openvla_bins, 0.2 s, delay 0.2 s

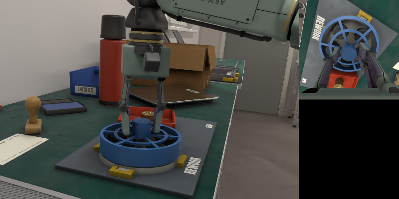R -16 45 559, -6 97 23, -99 -2 -17, 47. Camera 247, 6 -97 -23

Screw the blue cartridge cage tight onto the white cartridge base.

128 128 128 128 127 128 8
